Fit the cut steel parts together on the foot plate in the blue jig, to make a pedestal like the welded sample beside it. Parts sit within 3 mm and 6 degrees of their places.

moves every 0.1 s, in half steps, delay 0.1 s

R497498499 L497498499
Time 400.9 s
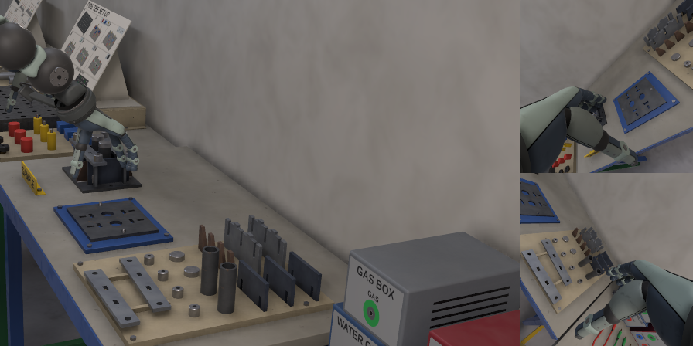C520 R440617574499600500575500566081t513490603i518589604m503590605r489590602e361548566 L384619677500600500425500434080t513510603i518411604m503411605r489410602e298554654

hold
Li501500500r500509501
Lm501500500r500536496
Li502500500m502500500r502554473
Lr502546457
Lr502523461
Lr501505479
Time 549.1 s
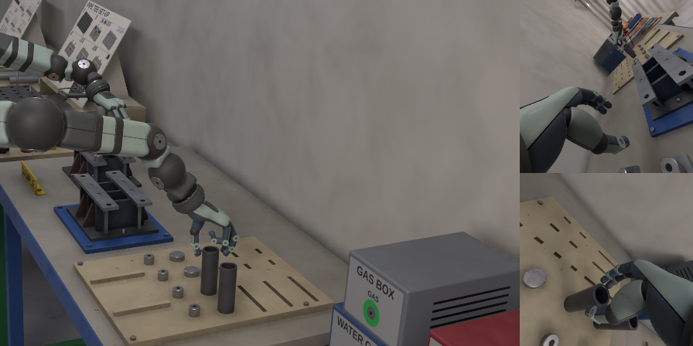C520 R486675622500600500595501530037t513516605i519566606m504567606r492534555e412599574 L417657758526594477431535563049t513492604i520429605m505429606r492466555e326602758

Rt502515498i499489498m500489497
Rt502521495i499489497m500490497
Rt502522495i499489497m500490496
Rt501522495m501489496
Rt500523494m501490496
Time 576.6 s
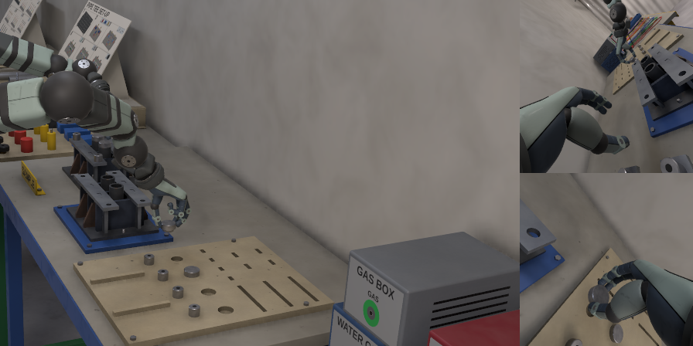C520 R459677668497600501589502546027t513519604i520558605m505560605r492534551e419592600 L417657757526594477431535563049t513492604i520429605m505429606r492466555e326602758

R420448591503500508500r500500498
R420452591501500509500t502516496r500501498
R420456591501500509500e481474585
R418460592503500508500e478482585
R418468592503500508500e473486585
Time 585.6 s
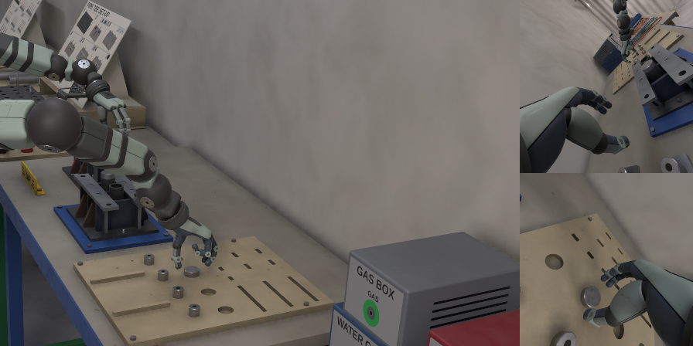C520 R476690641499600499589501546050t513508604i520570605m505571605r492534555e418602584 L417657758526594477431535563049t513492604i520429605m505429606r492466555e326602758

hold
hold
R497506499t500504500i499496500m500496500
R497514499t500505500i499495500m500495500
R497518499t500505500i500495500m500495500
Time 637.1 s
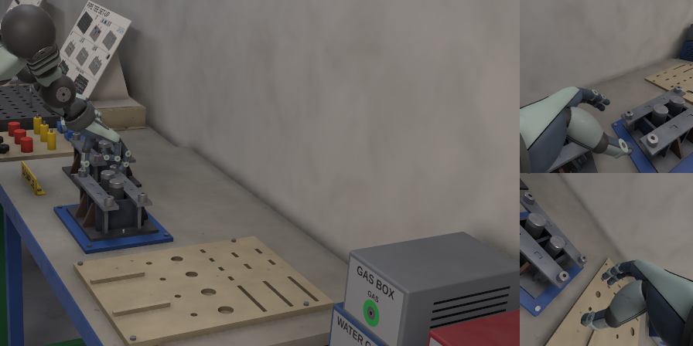C520 R425649666500600500589500546061t512502604i520576605m505576605r492534556e404566597 L398649744531576443409506459066t513500605i520421605m505421605r492466555e296585764

hold
L500498496
hold
hold
L498500497
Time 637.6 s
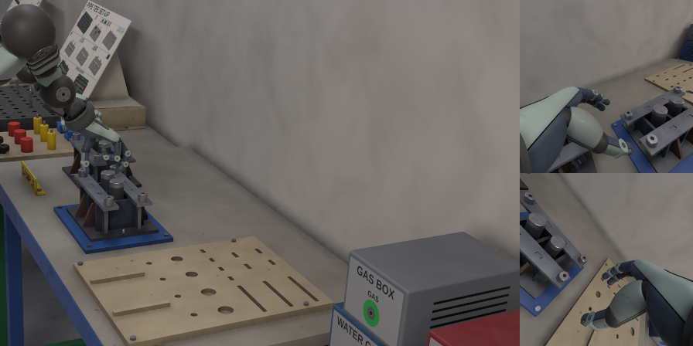C520 R425649666500600500589500546061t512502604i520576605m505576605r492534556e404566597 L398649743531576443409506459066t513500605i520421605m505421605r492466555e296585764

hold
hold
hold
hold
hold
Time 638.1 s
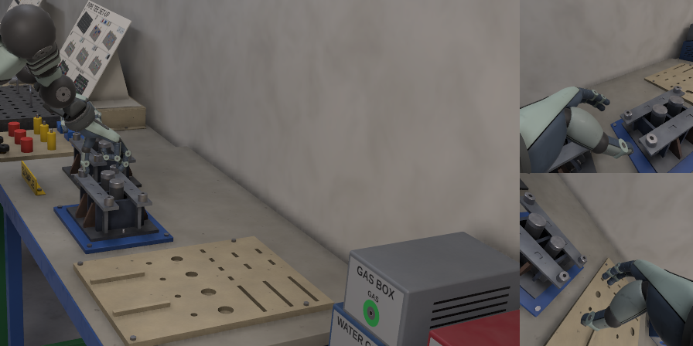C520 R425649666500600500589500546061t512502604i520576605m505576605r492534556e404566597 L398649743531576443409506459066t513500605i520421605m505421605r492466555e296585764

hold
hold
hold
hold
hold
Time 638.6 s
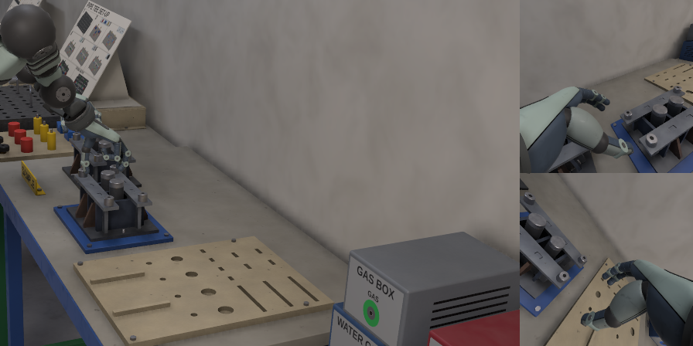C520 R425649666500600500589500546061t512502604i520576605m505576605r492534556e404566597 L398649743531576443409506459066t513500605i520421605m505421605r492466555e296585764

hold
hold
hold
hold
hold
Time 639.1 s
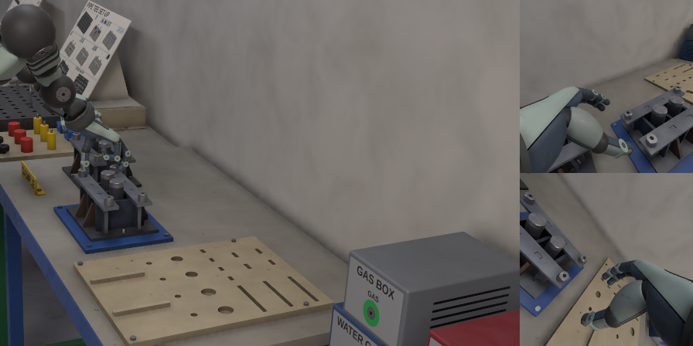C520 R425649666500600500589500546061t512502604i520576605m505576605r492534556e404566597 L398649743531576443409506459066t513500605i520421605m505421605r492466555e296585764

done
